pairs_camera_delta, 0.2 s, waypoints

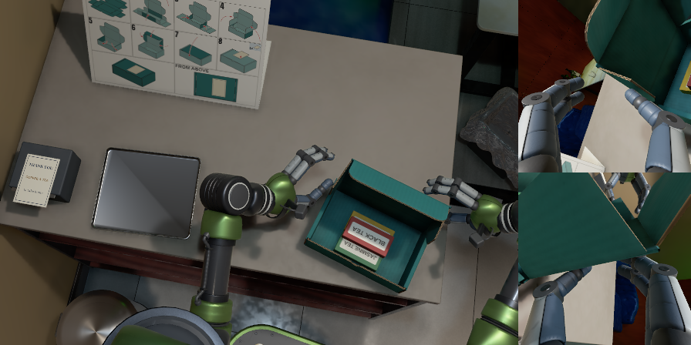R 357 49 1243, -87 -32 37, -9 -64 -77, 36, tips 0 -27 146, 12 26 147, -12 26 146. L 134 -5 1215, 83 -44 35, 13 76 64, 58, tips 0 38 145, 12 -37 147, -12 -37 147. Base. Camera 1365, 0 -29 -96

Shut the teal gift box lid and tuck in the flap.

R: position x=-3 y=+4 z=-3 rotation rx=+0.1 ry=-0.1 rz=+0.1 grip=-1 thumb thumb_x=+0 thumb_y=+0 thumb_z=+0 index index_x=+0 index_y=+1 index_z=+0 middle middle_x=+0 middle_y=+2 middle_z=+0 | L: position x=+8 y=+8 z=-1 grip=+1 thumb thumb_x=+0 thumb_y=+0 thumb_z=+0 index index_x=+0 index_y=+0 index_z=+0 middle middle_x=+0 middle_y=+0 middle_z=+0 | base forward=+0 left=+0 turn_left=+0.0
